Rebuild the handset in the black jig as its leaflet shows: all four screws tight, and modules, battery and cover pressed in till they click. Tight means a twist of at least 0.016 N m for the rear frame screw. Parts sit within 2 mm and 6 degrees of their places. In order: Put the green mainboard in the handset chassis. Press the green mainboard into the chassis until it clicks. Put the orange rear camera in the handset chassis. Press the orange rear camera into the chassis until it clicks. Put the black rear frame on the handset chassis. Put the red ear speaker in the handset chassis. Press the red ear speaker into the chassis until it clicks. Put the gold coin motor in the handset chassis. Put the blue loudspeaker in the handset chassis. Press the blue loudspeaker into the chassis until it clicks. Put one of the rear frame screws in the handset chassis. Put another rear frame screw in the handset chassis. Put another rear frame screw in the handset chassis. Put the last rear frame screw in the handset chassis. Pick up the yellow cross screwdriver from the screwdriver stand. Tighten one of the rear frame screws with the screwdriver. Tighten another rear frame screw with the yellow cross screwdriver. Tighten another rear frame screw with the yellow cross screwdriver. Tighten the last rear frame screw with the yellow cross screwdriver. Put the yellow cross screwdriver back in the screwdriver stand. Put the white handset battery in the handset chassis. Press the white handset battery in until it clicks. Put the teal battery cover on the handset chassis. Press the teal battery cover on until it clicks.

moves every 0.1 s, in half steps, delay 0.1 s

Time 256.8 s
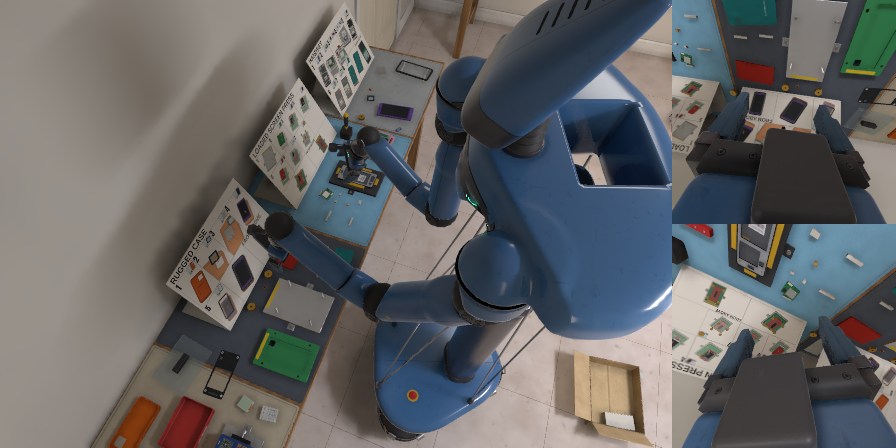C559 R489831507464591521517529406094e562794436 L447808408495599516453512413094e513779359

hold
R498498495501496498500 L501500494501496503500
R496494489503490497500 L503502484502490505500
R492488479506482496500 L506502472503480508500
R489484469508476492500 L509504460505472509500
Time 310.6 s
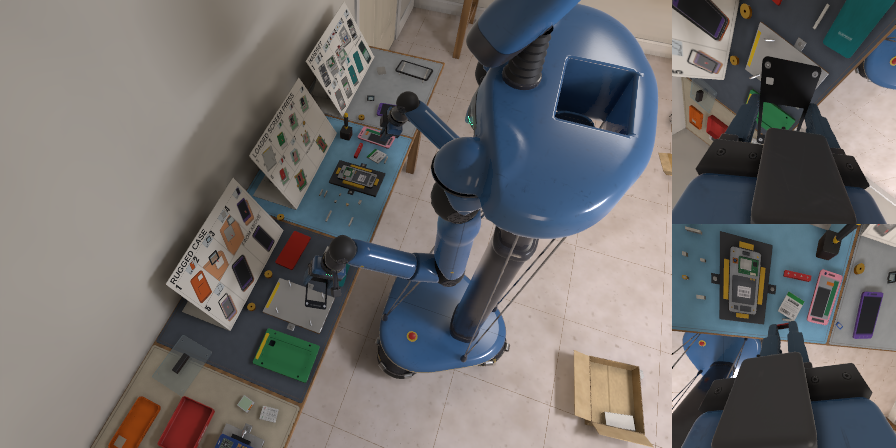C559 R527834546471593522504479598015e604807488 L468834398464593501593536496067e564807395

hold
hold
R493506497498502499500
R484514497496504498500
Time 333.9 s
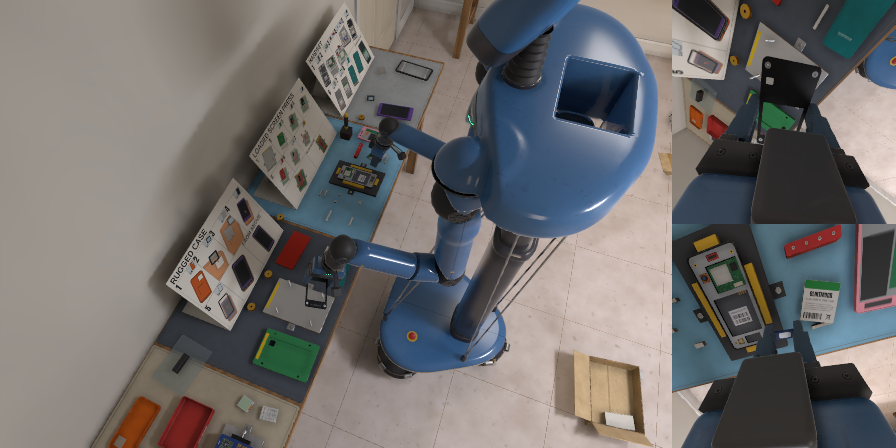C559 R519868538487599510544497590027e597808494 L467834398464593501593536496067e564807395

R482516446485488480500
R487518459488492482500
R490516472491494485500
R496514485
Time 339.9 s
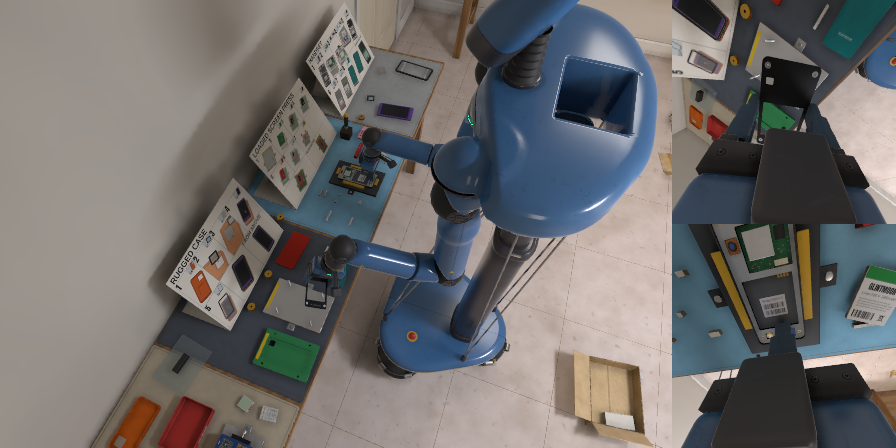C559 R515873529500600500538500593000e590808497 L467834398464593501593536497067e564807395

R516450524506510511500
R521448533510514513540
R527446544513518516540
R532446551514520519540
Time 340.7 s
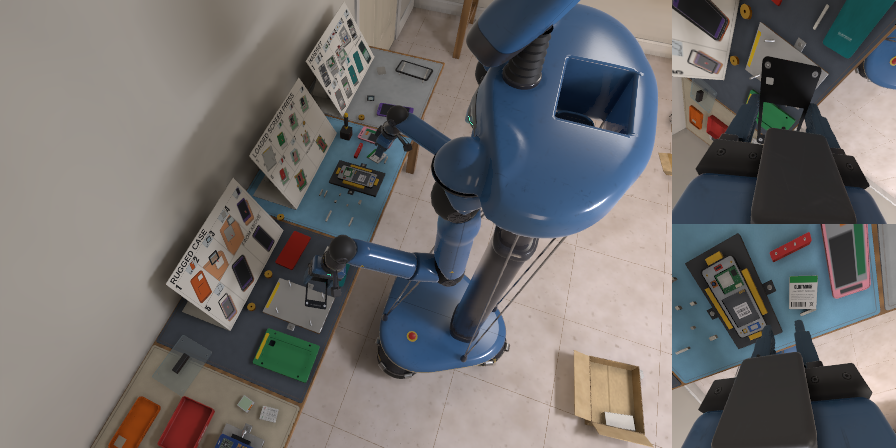C559 R527852547478596518559498581045e603807488 L468834398464593502593536497067e564807395

R518478530507512509500
R513484521504508506500
R506492511503504503500
hold
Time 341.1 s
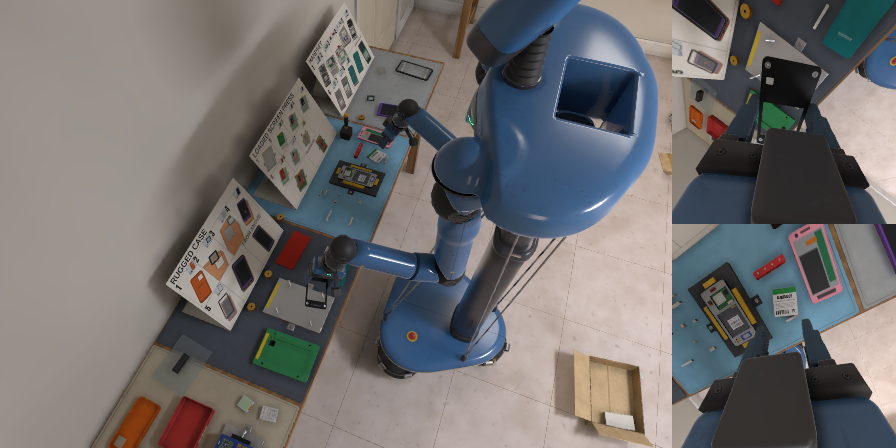C559 R530847553473593524565499576050e605807486 L468834398464593501593536497067e564807395

hold
R501500498
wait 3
R498500499
hold
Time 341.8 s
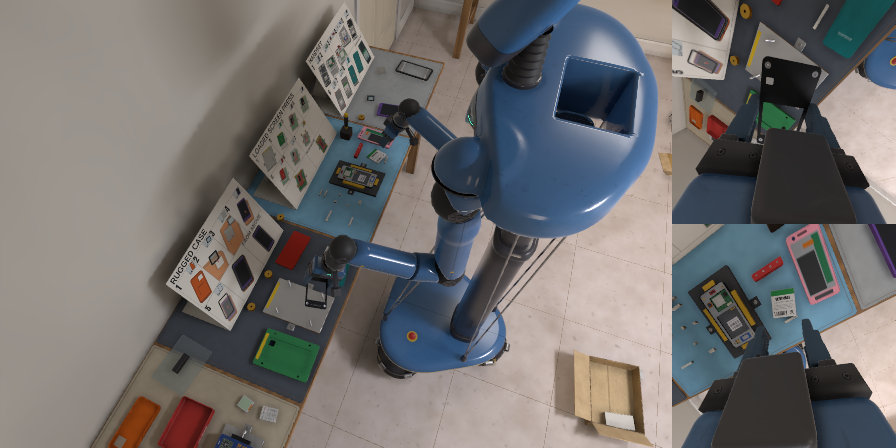C559 R530847553473593524565499576050e605807486 L468834398464593501593536497067e564807395

R500500500
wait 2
B500498500
B501492500
B502484500
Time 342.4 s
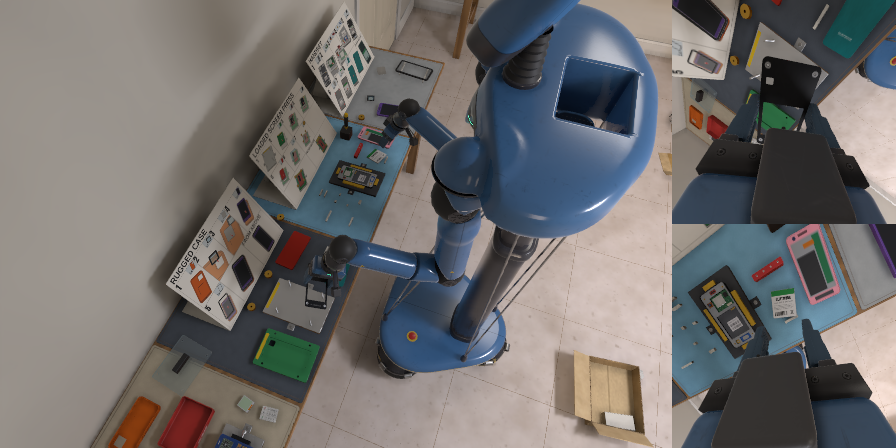C559 R530847553473593525565499576050e605807487 L468834398464593502593536497067e564807396

B503476500
B504469500
B505461500
B505455501
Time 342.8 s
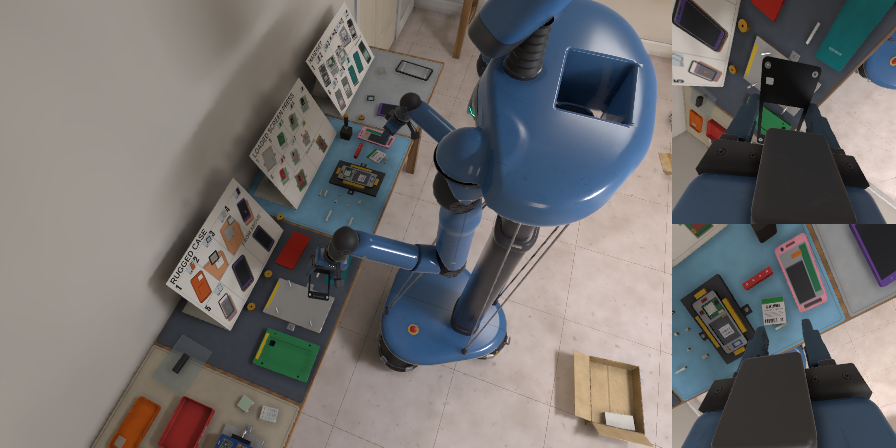C559 R533847562473593525565499576050e607807496 L470834407464593502593536497067e566807405

B506450501
B507446500
B507442500
B507440501
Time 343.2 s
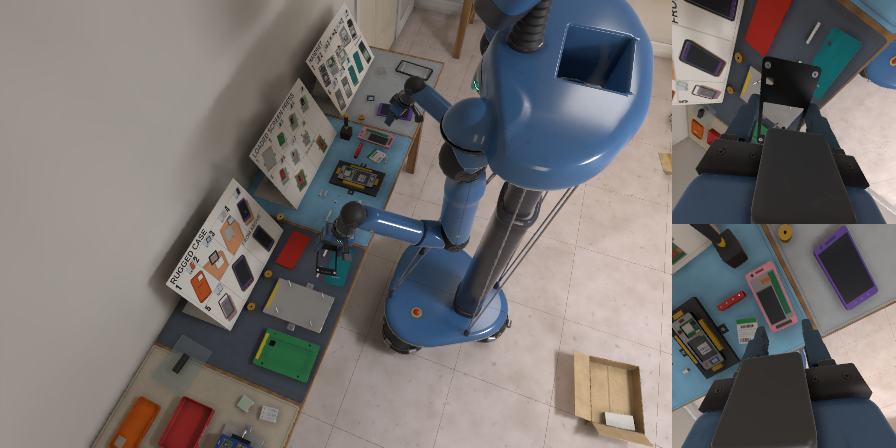C559 R538847583473593525565499576050e613807517 L476834429464593502593536497067e572807426

B508439501
B508438500
B507439500
B507442501
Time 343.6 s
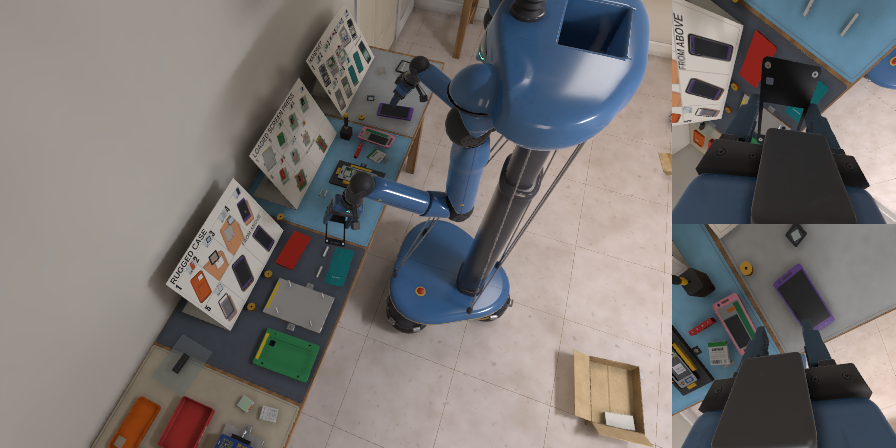C559 R545847610473593524565499576050e620807543 L483834455464593501593536497067e579807452

B507445501
B506449500
B506454500
B505461501
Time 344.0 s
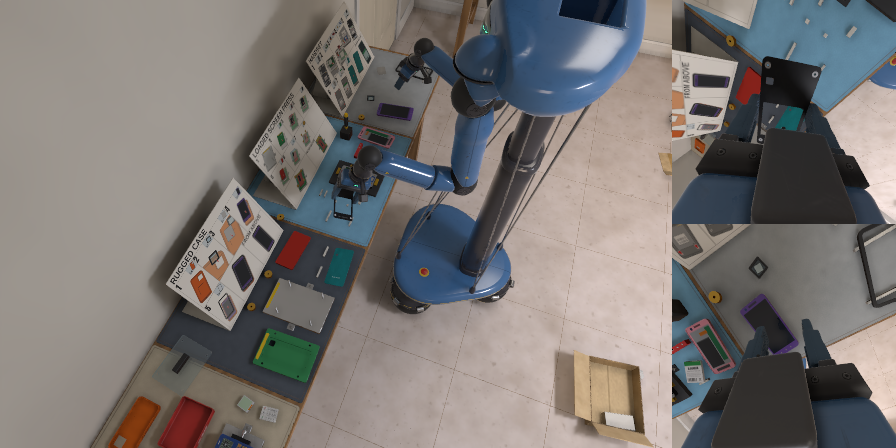C559 R552847636473593524565499576050e627807572 L490834482464593501593536497067e587807481

B504467501
B503475500
B502483500
B501491500
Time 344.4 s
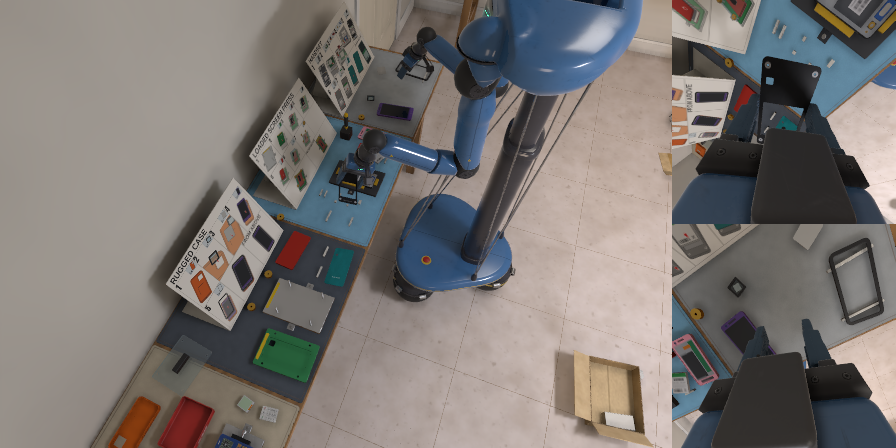C559 R555847648473593524565499576050e630807582 L493834494464593501593536497067e589807490

hold
hold
hold
R500500500
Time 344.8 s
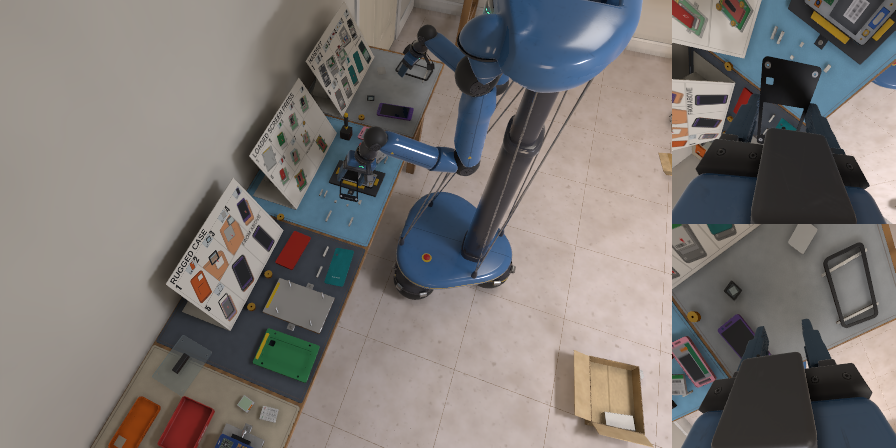C559 R555847650473593524565499576050e630807584 L494834495464593501593536497067e590807493

hold
hold
hold
hold
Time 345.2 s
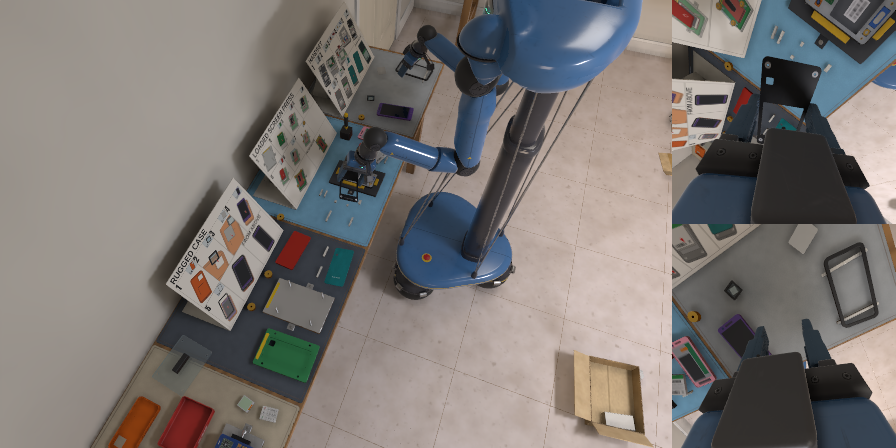C559 R555847650473593524565499576050e630807584 L494834495464593501593536497067e590807493

hold
L499506506503494499500
L502514516506486496500
L503520523507478494500
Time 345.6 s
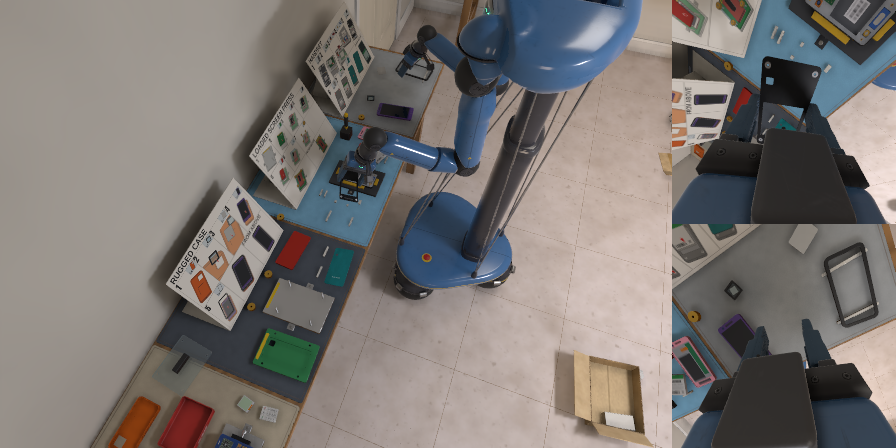C559 R555847650473593524565499576050e630807584 L494835496464593501593536501067e590807492

L504526530509472493500
L505536539513466490500
L505542548516458489500
L507550555516448487500
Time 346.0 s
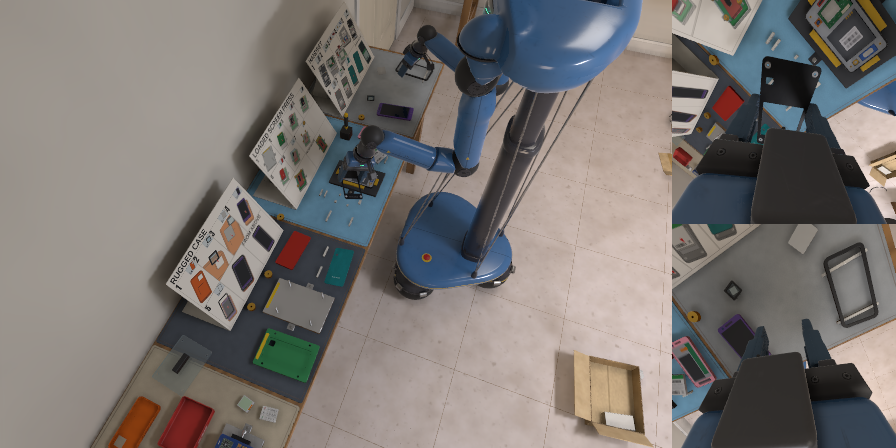C559 R555847650473593524565499576050e630807584 L495842504470595501592529526067e588807492

L508556562517442486500
L507558564514440482500
L508558562512440481500
L508556556510444482500
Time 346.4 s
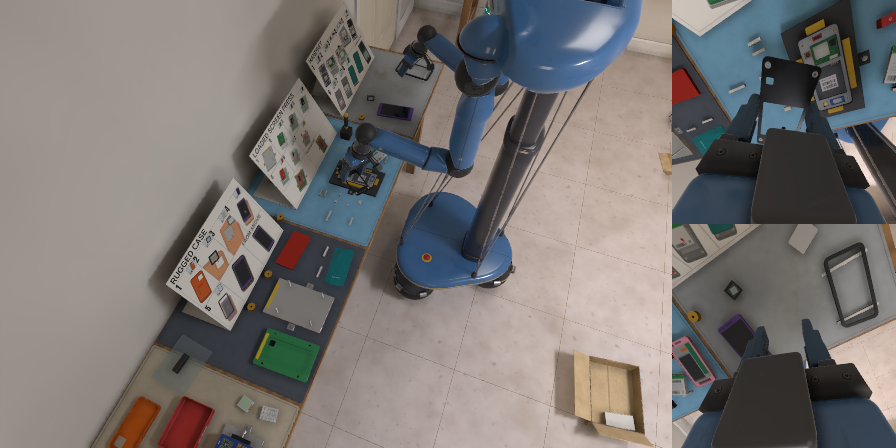C559 R555847650473593524565499576050e630807584 L496853516479598501578516561067e583808492

L508554552508450482500
L508548543505460485500
L505540533504466486500
L504534526503474488500
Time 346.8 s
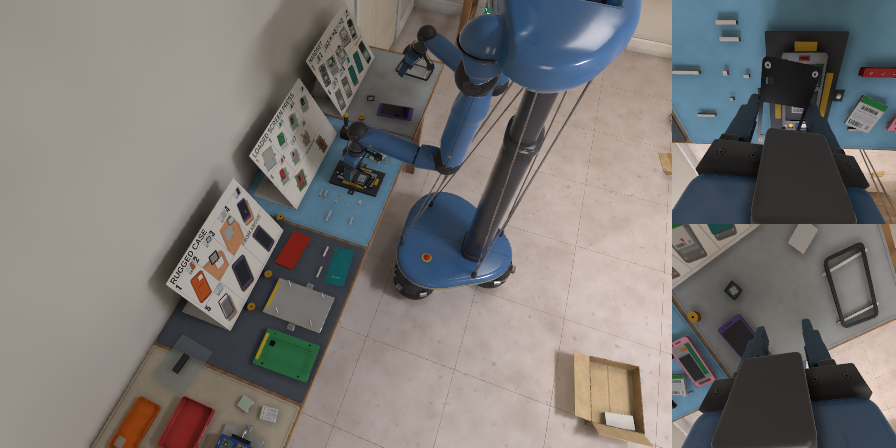C559 R555847650473593524565499576050e630807584 L498866528493600500548503588067e574807496

L505528519500482491500
L503520512500490496500
L502514505499496497500
L500508500501498498500
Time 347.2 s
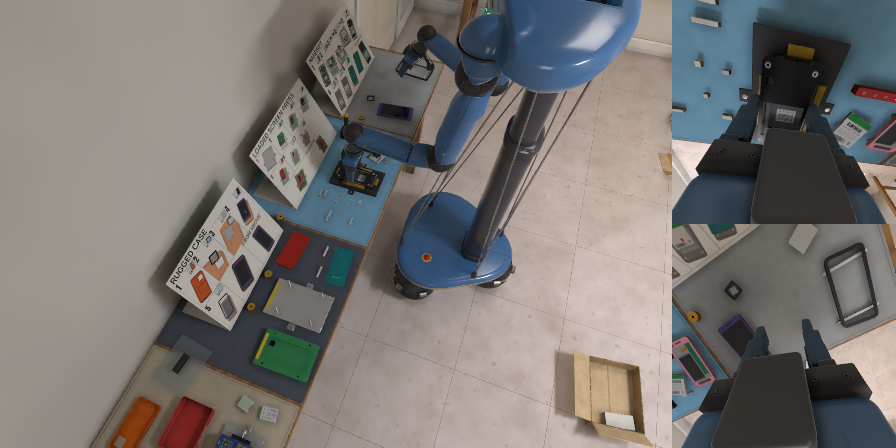C559 R555847650473593524565499576050e630807584 L498872532499600500537500593067e571807497

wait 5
L500500500
hold
hold
L501500503
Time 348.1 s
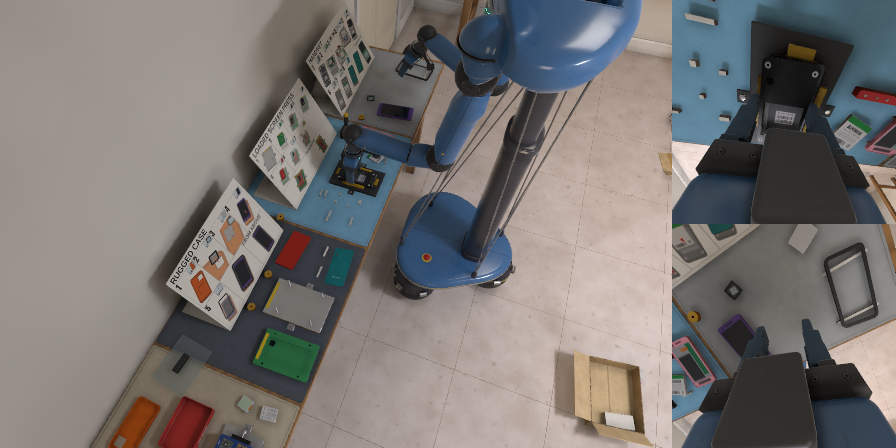C559 R555847650473593524565499576050e630807584 L498873532500600500537500593067e570807497

L504502506
L503506508
L503506508
L502506505
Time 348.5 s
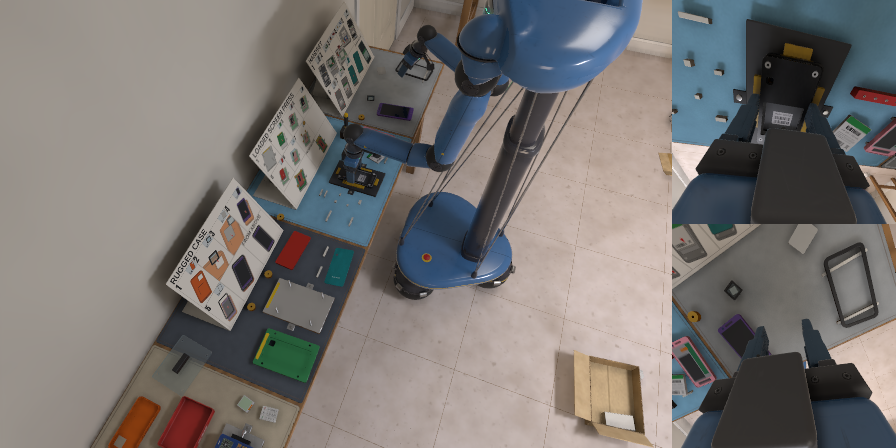C559 R555847650473593524565499576050e630807584 L499874533500600500537500593067e570807498

L502506501
L500504500
L500502500
hold
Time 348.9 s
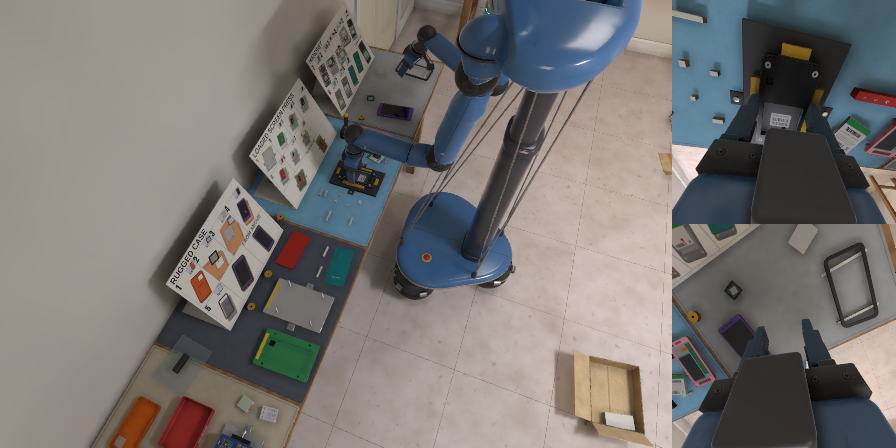C559 R555847650473593524565499576050e630807584 L499875533500600500537500593067e570807498

L500500500
hold
hold
L500500500499500502510
L500500500499500502506
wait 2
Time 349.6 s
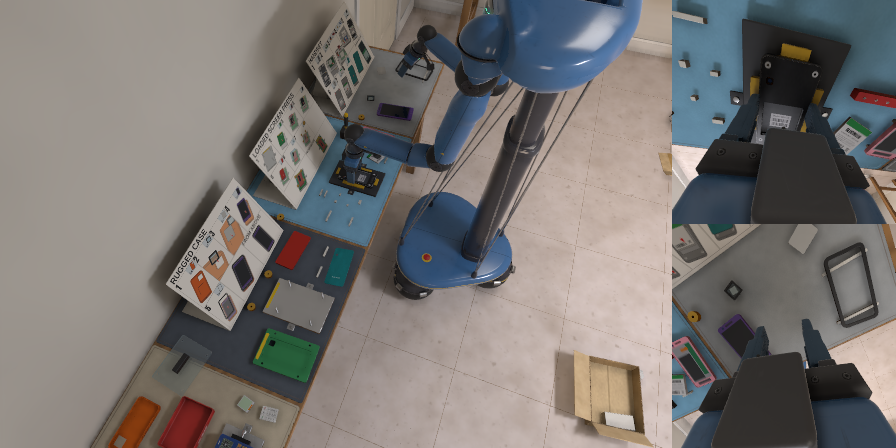C559 R555847650473593524565499576050e630807584 L499875533499600500537500593076e570807498

hold
hold
hold
hold
L500494500
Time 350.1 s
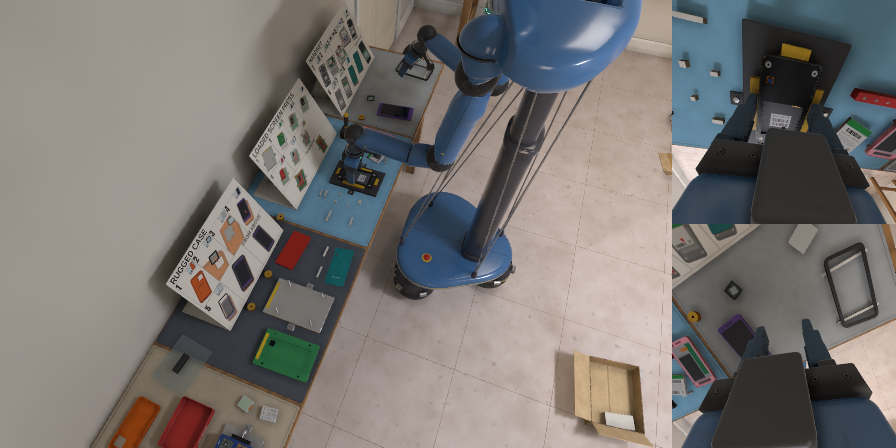C559 R555847650473593524565499576050e630807584 L499875533499600500537500593073e570807498

L500488500
L501484507
L500482515502500501500
L499482528
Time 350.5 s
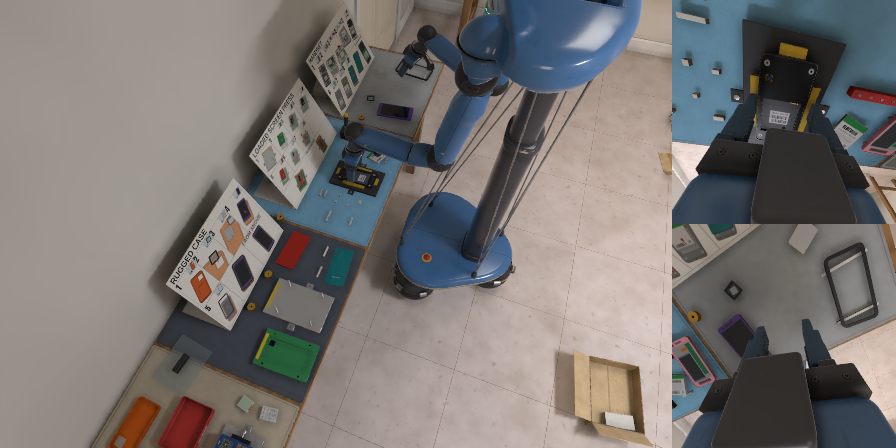C559 R555847650473593524565499576050e630807584 L499872535499600500537500593073e570807498

L500484541501500503460
L501484553501500503460
L501486562500500500460
L500494565501500498460
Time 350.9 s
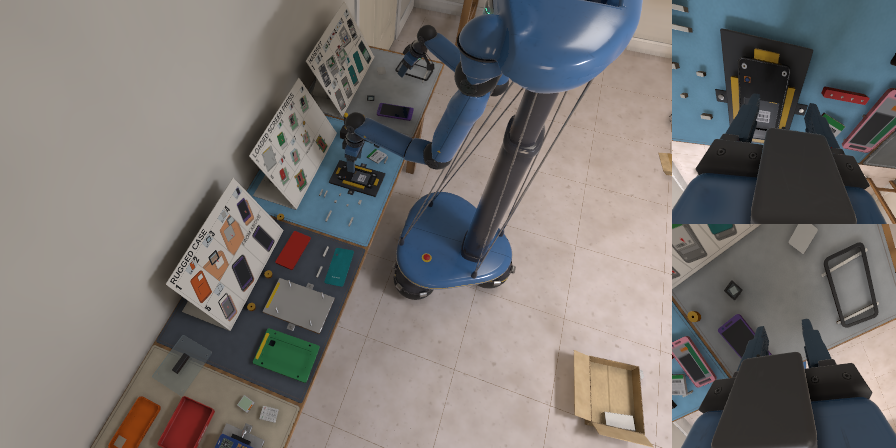C559 R555847650473593524565499576050e630807584 L499868546497600501537500593052e567806501

L501502564501500498460
L501510557501500498472
L501512548
L501512538499502497500
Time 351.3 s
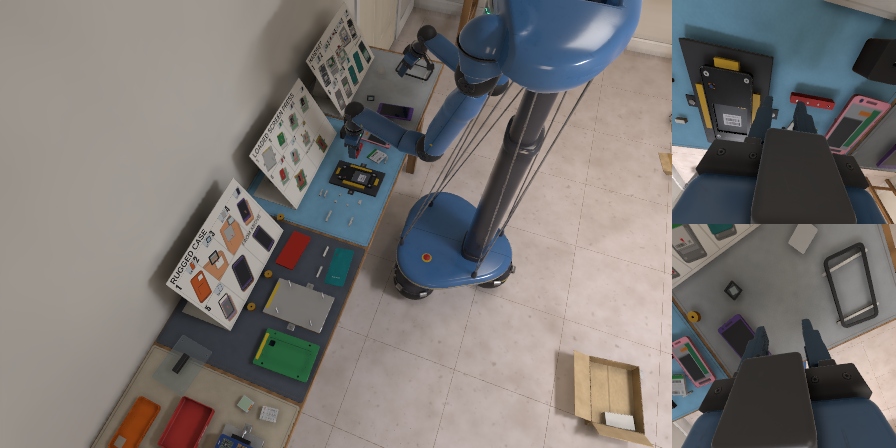C559 R555847650473593524565499576050e630807584 L499870559499600501537500593017e562805508

L501512527
L501514513
L501514503
L500508500
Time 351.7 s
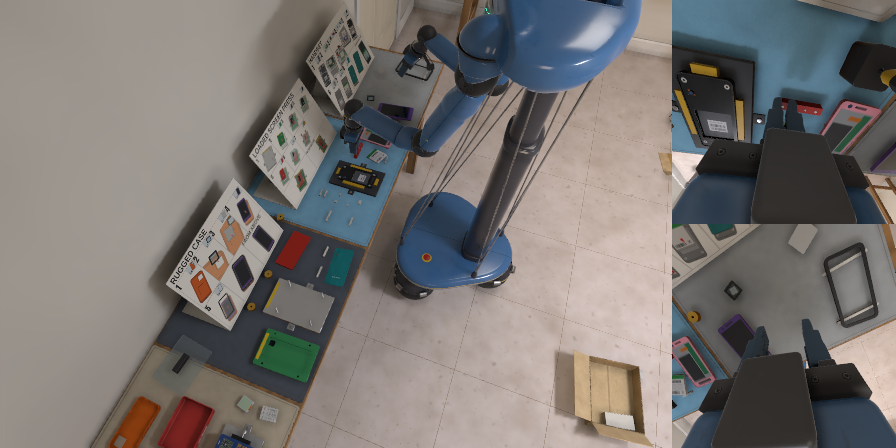C559 R555847650473593524565499576050e630807584 L499873562500600500537500593008e559804511

hold
hold
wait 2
L500502500
L500504500
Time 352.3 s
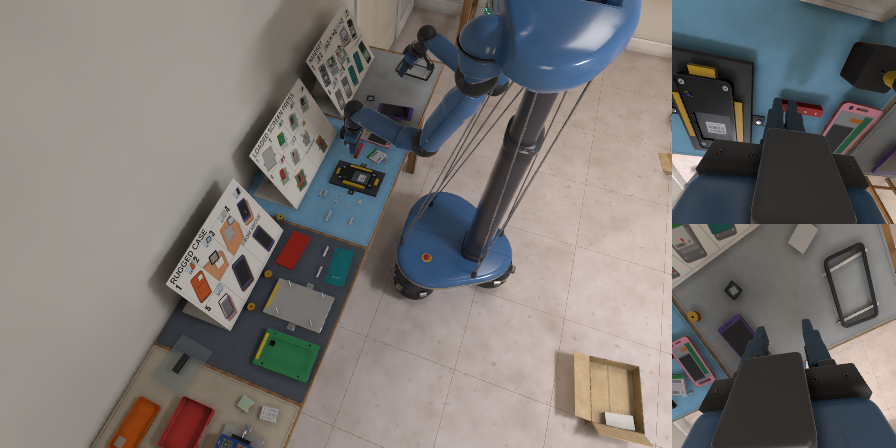C559 R555847650473593524565499576050e630807584 L499874562500600500537500593008e559804511

L500508500
L500510500
L500510500
L500508500
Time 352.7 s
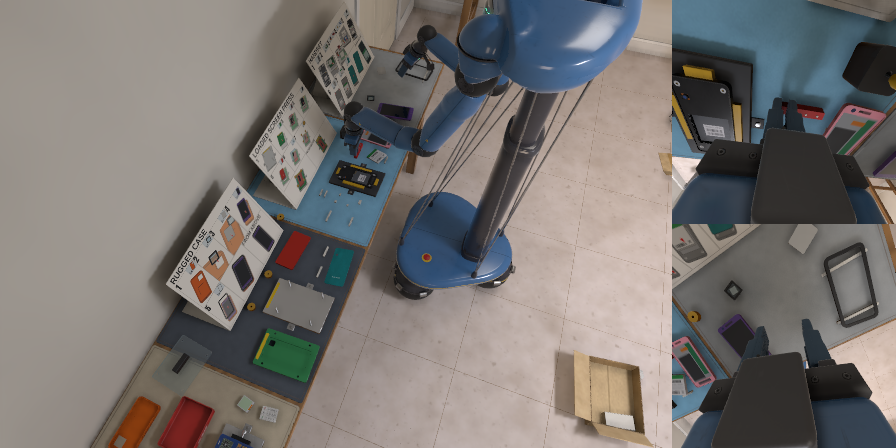C559 R555847650473593524565499576050e630807584 L499876562500600500537500593008e559803511

L500508500
L500506500
hold
hold
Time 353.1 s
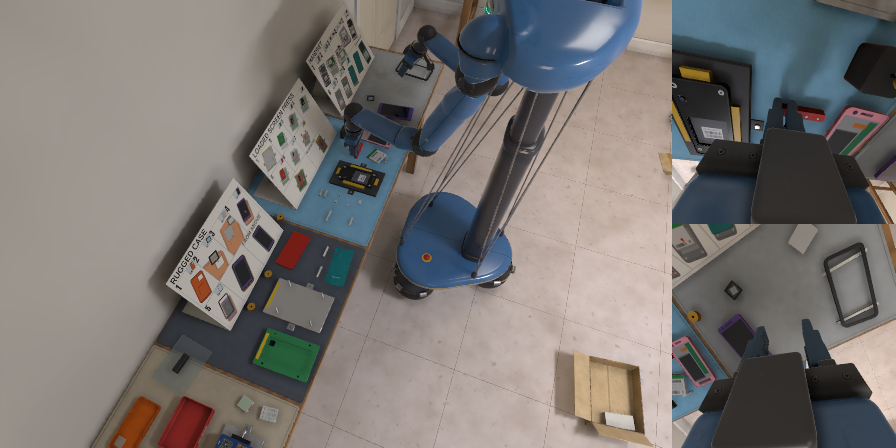C559 R555847650473593524565499576050e630807584 L499877562500600500537500593008e559803511

hold
L500502500
L500498500
hold
hold
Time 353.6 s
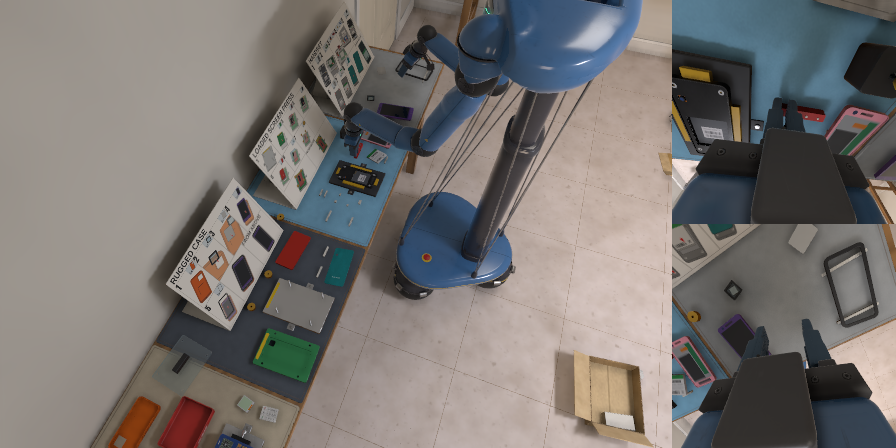C559 R555847650473593524565499576050e630807584 L499877562500600500537500593008e559803511

L501500498500500500492
hold
hold
hold
hold
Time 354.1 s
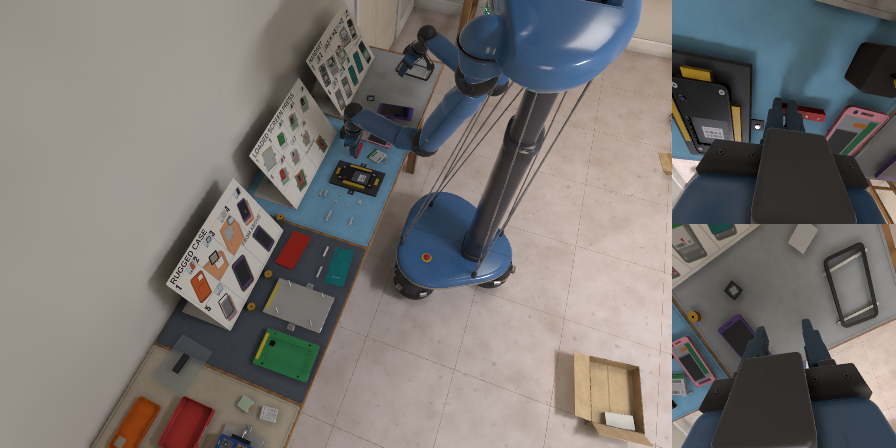C559 R555847650473593524565499576050e630807584 L499877562500600500537500593004e559803511

hold
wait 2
L500496500
L500490500
L500488500
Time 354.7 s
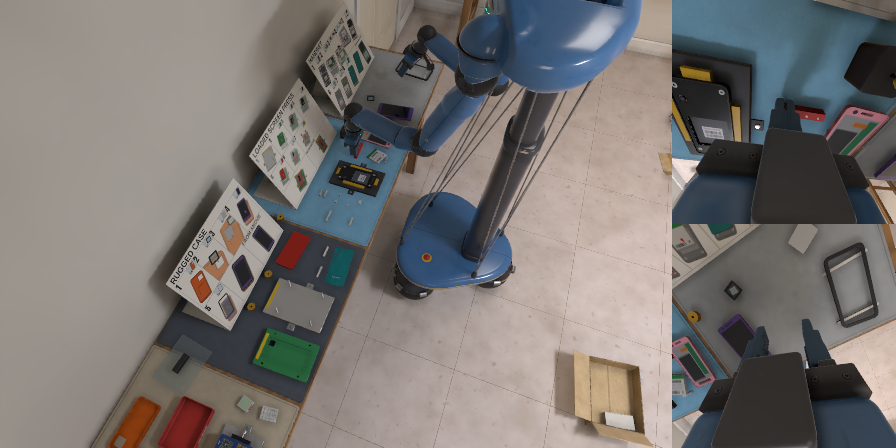C559 R555847650473593524565499576050e630807584 L499876562500600500537500593002e559803511

L499488497
L492486488501500503500
L486486477503500503500
L478488464502500505500
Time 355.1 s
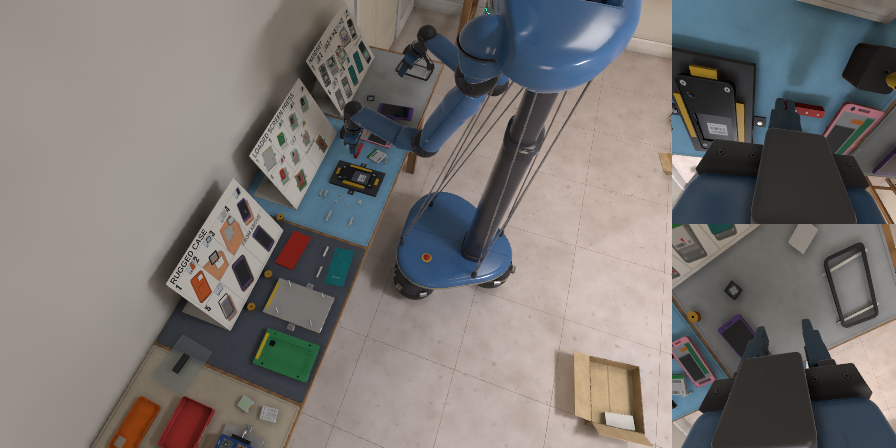C559 R555847650473593524565499576050e630807584 L498873560499600501537500593002e560804509

L472488453502498505500
L466488442
L464490437
L463496434
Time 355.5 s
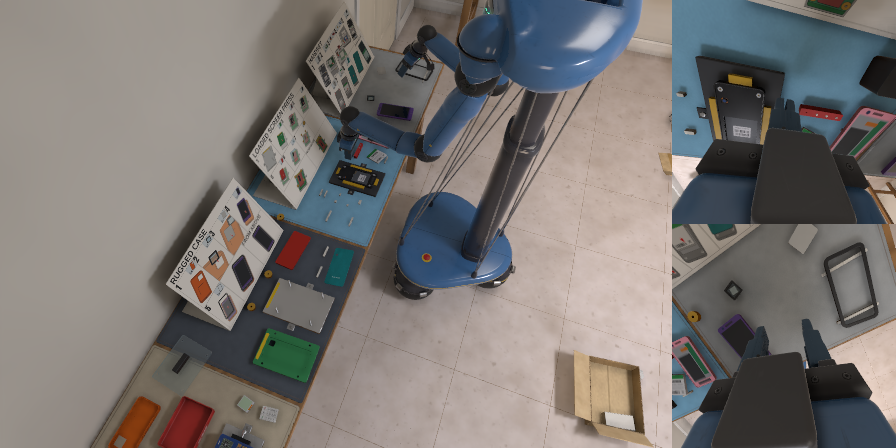C559 R555847650473593524565499576050e630807584 L492871549496600503537499593002e561805505

L463502436
L469504445496500498500
L476504455495500496500
L484504467496500494500
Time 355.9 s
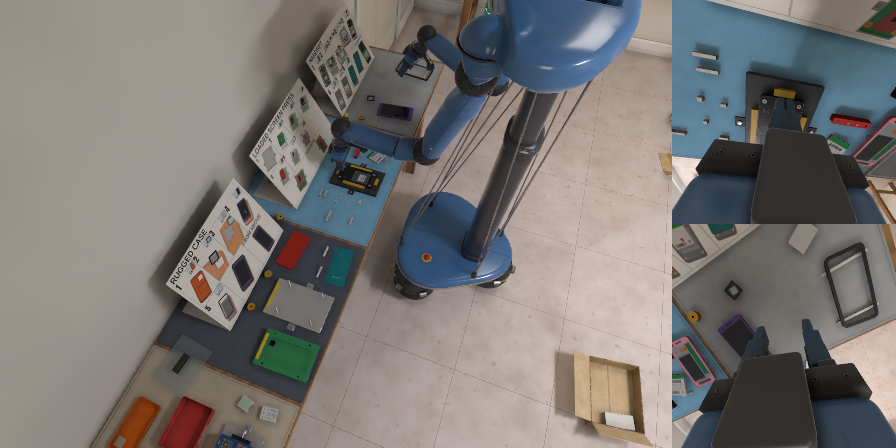C559 R555847650473593524565499576050e630807584 L485871538497600502537500593002e559805503

L490502478
L495504491499500497500
L499506497
L500506500
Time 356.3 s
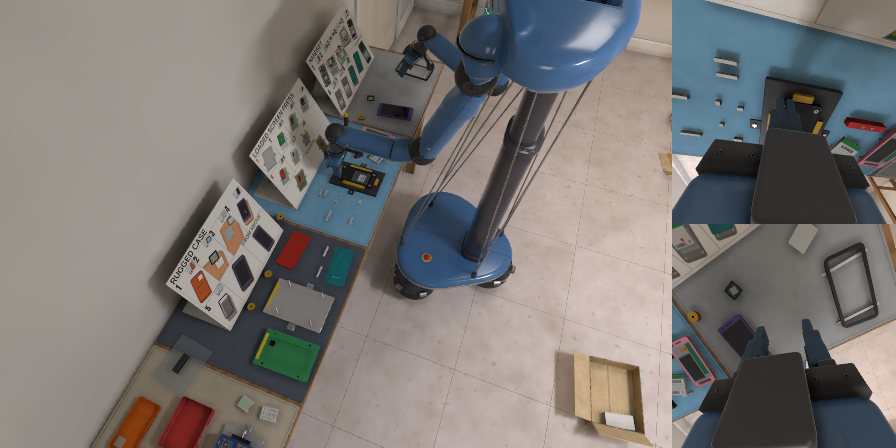C559 R555847650473593524565499576050e630807584 L482872532500600500537500593002e556804503

L500506500
hold
hold
hold
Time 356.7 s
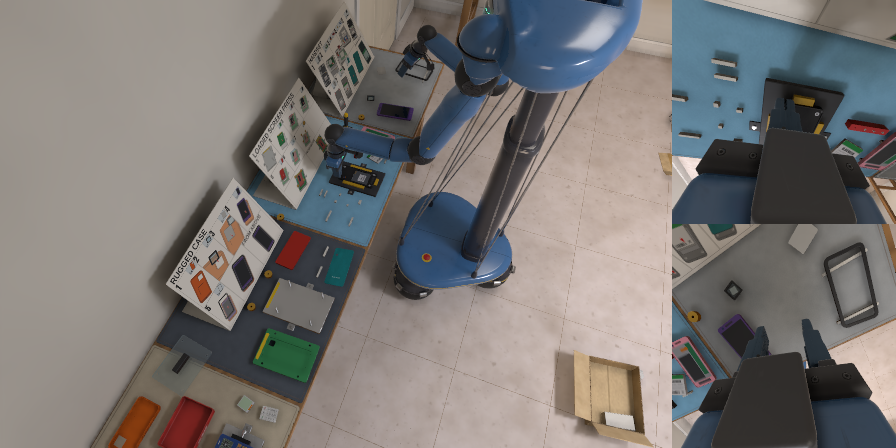C559 R555847650473593524565499576050e630807584 L482873532500600500537500593002e555804503

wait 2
L500502500
L500506500
hold
L500504500499500502500
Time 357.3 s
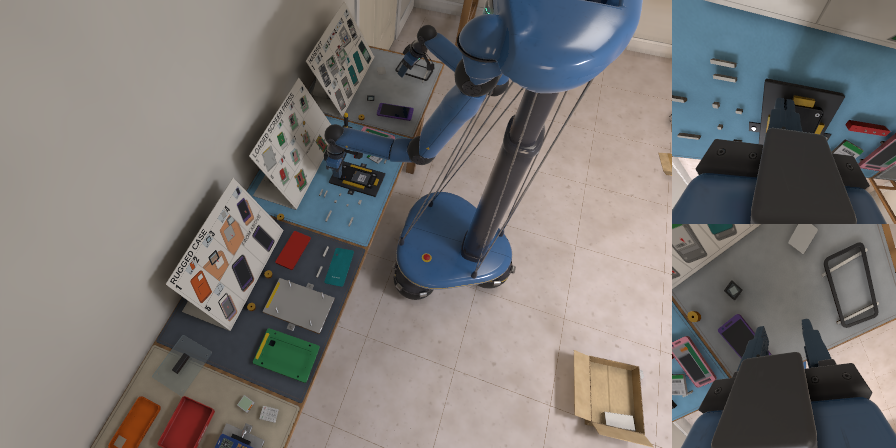C559 R555847650473593524565499576050e630807584 L482874532500600500537500593002e555804503

L500504500
L500504500
L500502500
L500502500
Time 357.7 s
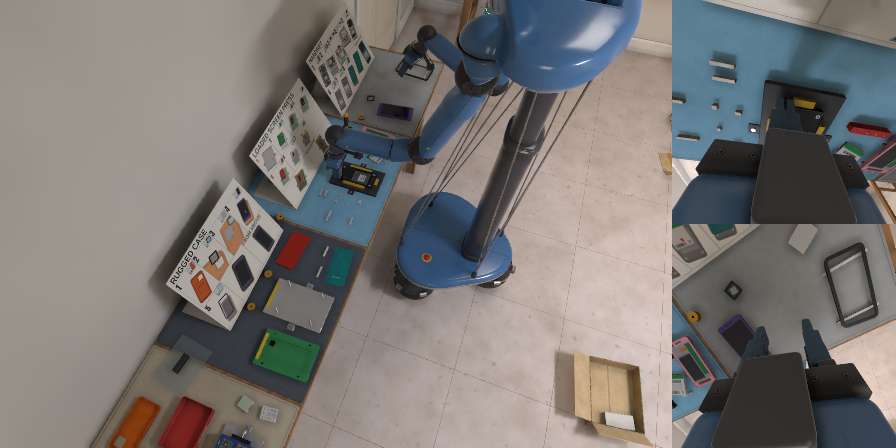C559 R555847650473593524565499576050e630807584 L482875533500600500537500593002e555804503

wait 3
L500498500
L500494500
hold
L501496498
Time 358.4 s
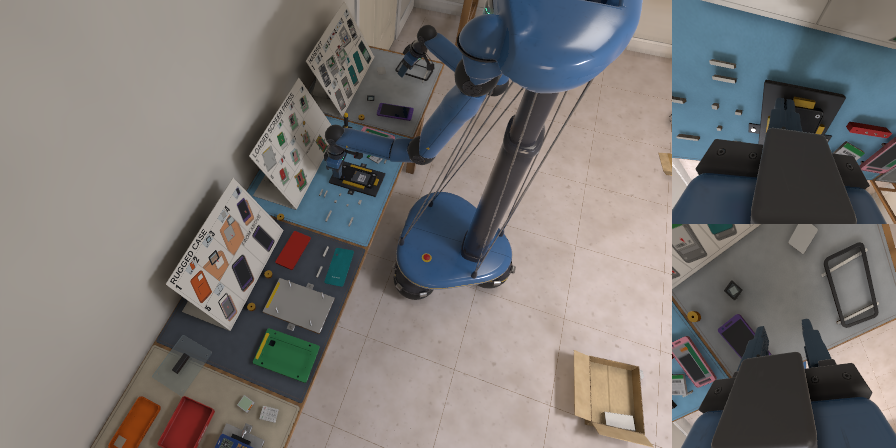C559 R555847650473593524565499576050e630807584 L482874533500600500537500593002e556804503

L501500498
L500502500
L500502500
L500502500
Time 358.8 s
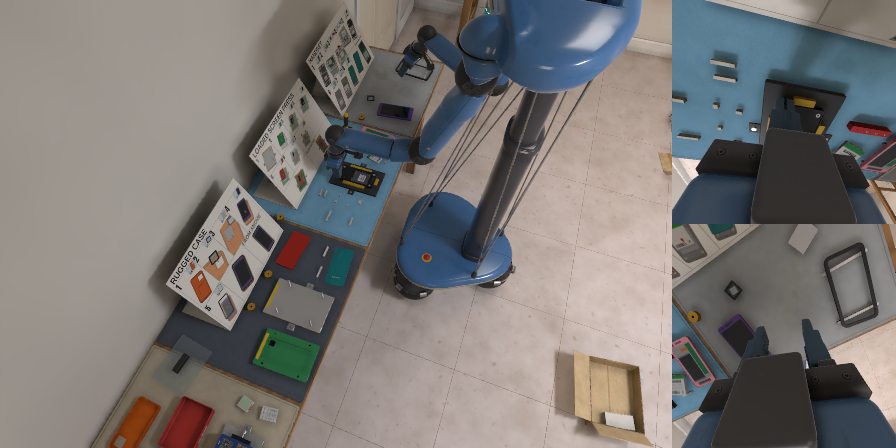C559 R555847650473593524565499576050e630807584 L482874532500600500537500593002e556804503

L500504500
hold
hold
L500500500
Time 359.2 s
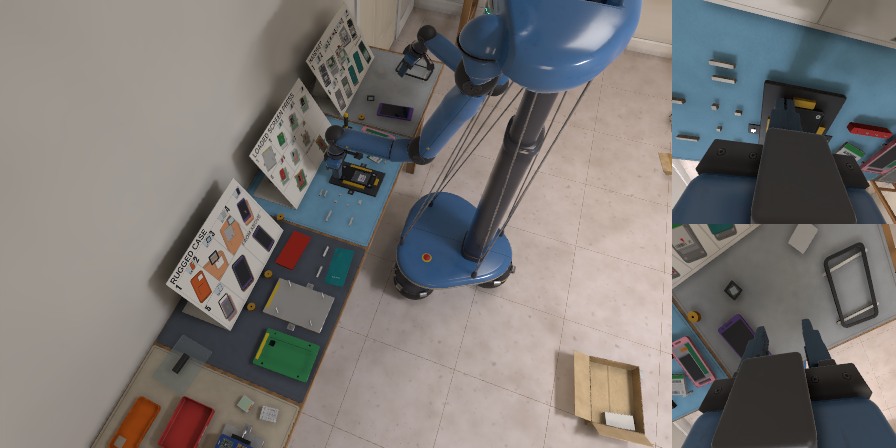C559 R555847650473593524565499576050e630807584 L482875533500600500537500593002e555804503

hold
hold
L500500500500500500510
L500500500500500500507
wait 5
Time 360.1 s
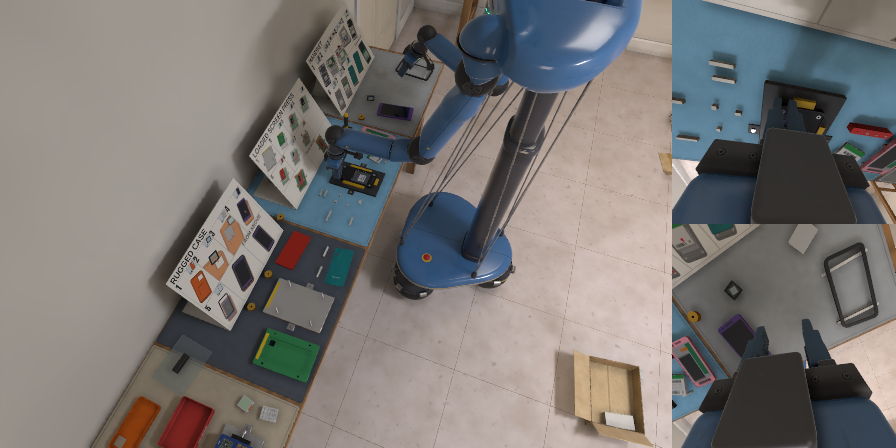C559 R555847650473593524565499576050e630807584 L482875533500600500537500593009e555804503

hold
L500496500
L501490503
L506488511503500503500
L510488522504500506500
L516490533505500509500
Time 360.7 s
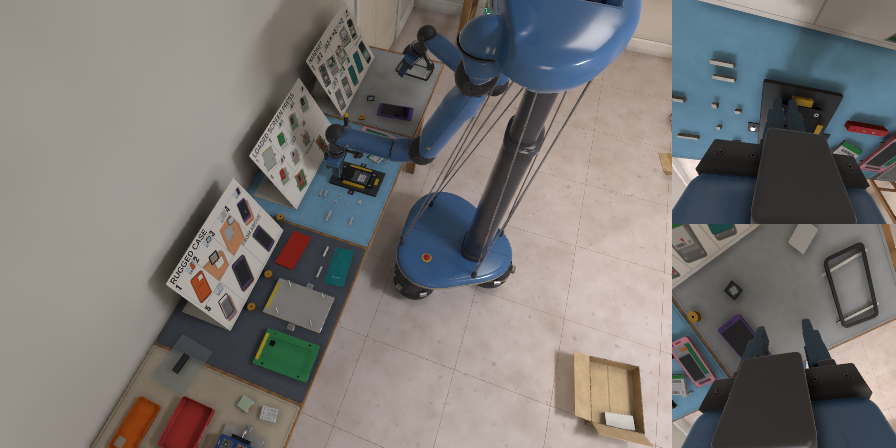C559 R555847650473593524565499576050e630807584 L483873534498600501537500593009e558804503

L522488545505500509500
L529490554504500506500
L532492562503500503500
L538498569
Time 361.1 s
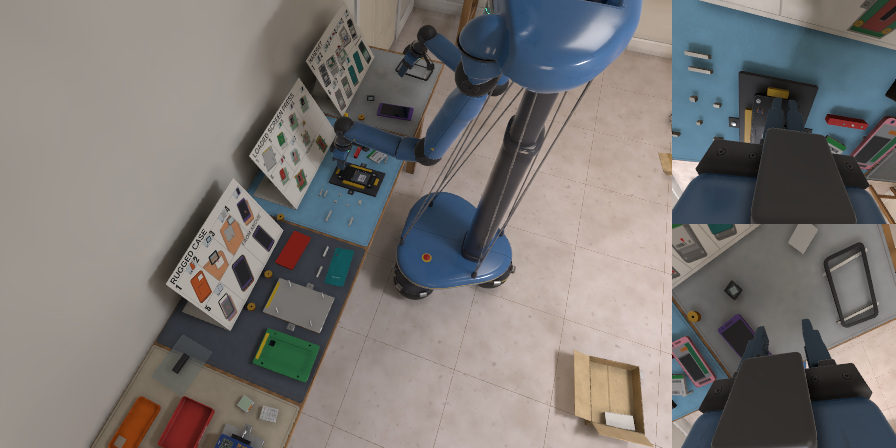C559 R555847650473593524565499576050e630807584 L488871545493600504537499593009e562805504

L541504572
L537506564500502496500
L533506556499502493500
L527506544497500492500
